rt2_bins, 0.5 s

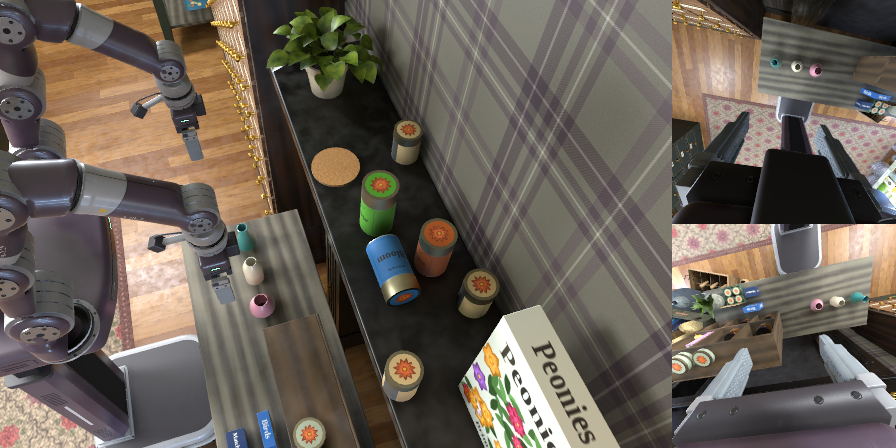R 394 -189 1290, 0 0 -100, 0 100 0, 94. L 395 189 1273, 0 0 -100, 0 -100 0, 94. Camera 461 -718 2215, 16 52 -84, 96 -29 0

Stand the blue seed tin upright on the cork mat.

0 141 121 144 127 112 148 0 128 128 127 128 128 128 0
